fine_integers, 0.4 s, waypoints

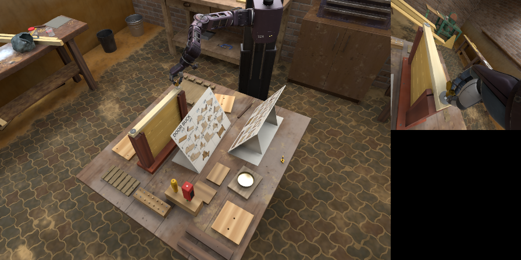R 567 -531 357, 8 -9 -99, 27 -96 11, 10, tips 13 24 104, 20 48 105, 5 45 104, -8 35 48, -16 30 49. Base. Camera 1628 -281 1232, -63 -11 -77, -7 99 -8
56699,-53079,35708,30127,4219,1020,1021,1284,2398,10407,2016,4848,10508,473,4509,10443,-807,3526,4782,-1579,2961,4891,0,0,0

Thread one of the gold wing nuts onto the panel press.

56652,-53007,35944,30126,4217,1022,0,1302,3121,10236,1921,4412,10334,467,4205,10295,-820,3538,4754,-1519,2962,4901,-2,-24,1
